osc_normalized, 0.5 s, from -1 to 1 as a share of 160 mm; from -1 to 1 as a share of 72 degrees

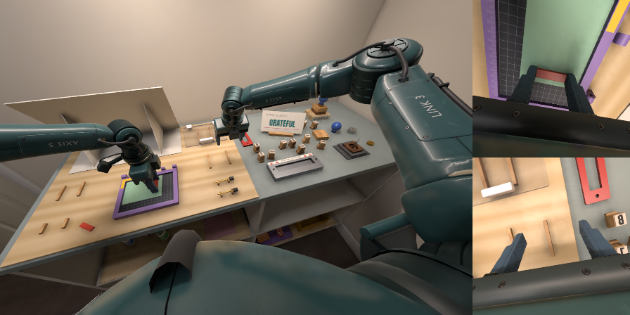R 580 -132 950, 37 -1 -93, 0 -100 1, 80. L 490 159 894, -1 1 -100, 100 1 -1, 43. Base. Camera 107 -23 1342, 68 -20 -71, -28 -96 0

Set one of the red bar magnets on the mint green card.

[0.000, 0.000, 0.000, 0.000, 0.000, 0.000, -0.45, 0.000, 0.000, -0.003, 0.000, 0.000, 0.000, -0.04, 0.000, 0.000, 0.000]
